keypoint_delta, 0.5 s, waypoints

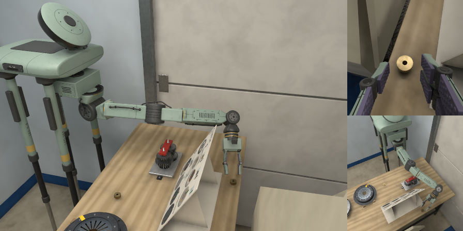R 256 871 1060, -2 72 -69, -100 0 3, 46. Base. Camera 925, -1 48 88, 100 2 0

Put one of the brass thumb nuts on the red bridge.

R501526477492500499506499499 B500500500
